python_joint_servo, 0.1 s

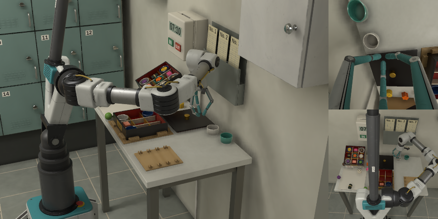R joints 107 52 -86 88 -89 87 79, 663 -228 93, 17 9 -98, -73 68 -6, 13, tips 0 -13 199, 11 7 199, -11 6 200. Torso joints 189. Base. Camera -356 -1931 1047, 40 81 -43, 90 -44 0
arm.servo_j([1.871, 0.906, -1.499, 1.535, -1.560, 1.520, 1.379])
arm.gripper.move(0.013)
arm.move_thumb(0.000, -0.013, 0.199)
arm.move_index(0.011, 0.007, 0.199)
arm.move_middle(-0.011, 0.006, 0.200)
torso.move(0.189)
base.move(0.000, 0.000, 0.000)

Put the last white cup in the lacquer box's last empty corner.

arm.servo_j([1.850, 0.881, -1.494, 1.438, -1.575, 1.489, 1.627])
arm.move_thumb(0.000, -0.013, 0.200)
arm.move_index(0.011, 0.006, 0.199)
arm.move_middle(-0.010, 0.006, 0.200)
